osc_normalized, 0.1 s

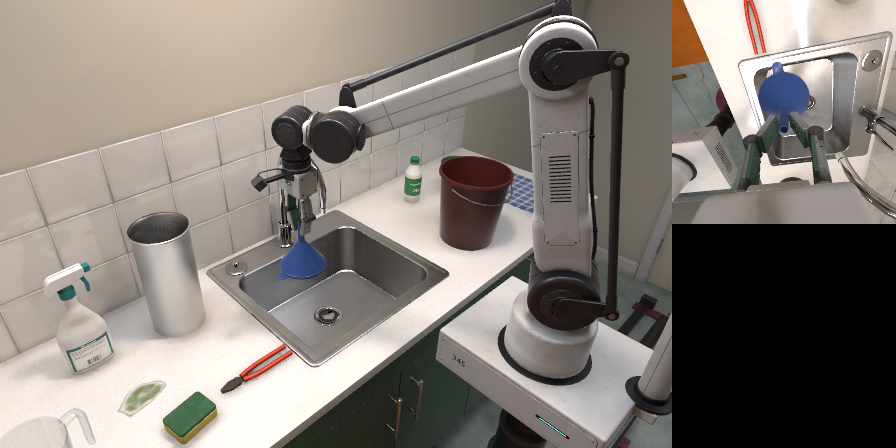R 290 -511 287, -2 0 -100, 2 -100 0, 17. Camera 874 282 922, -55 -64 -54, -75 66 0

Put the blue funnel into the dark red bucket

[-0.149, 0.012, 0.032, -0.003, 0.007, 0.000, 1.00]
